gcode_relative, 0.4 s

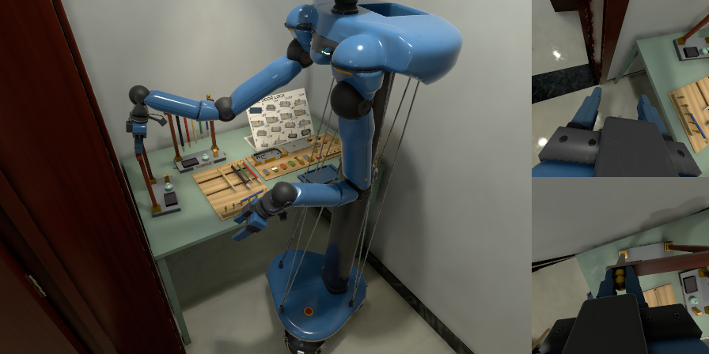R 749 -211 1162, 25 3 -97, 13 -99 0, 20. L 420 222 1064, 62 -23 -75, -23 -97 11, 62. Base. Camera 490 962 1851, -17 -77 -61, -97 23 -1

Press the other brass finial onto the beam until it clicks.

T1 G91 G1 X-0.4 Y0.1 Z-4.7 A0.0 B0.0 C0.0 S0.5
T2 G91 G1 X0.0 Y0.0 Z0.0 A0.0 B0.0 C0.0 S61.3
